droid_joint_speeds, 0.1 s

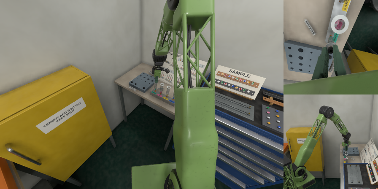R joints 1 34 112 1 34 -79, 778 -6 142, 0 1 -100, -98 21 0, 13. Torso joints 616. Base. Head -5 44. Camera 22 187 741, 72 -6 -69, -9 -100 0

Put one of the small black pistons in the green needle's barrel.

[0.00, 0.02, 0.02, 0.00, -0.04, 0.00, 1.00, 0.000, 0.000, 0.000, 0.00, 0.00, 0.00]
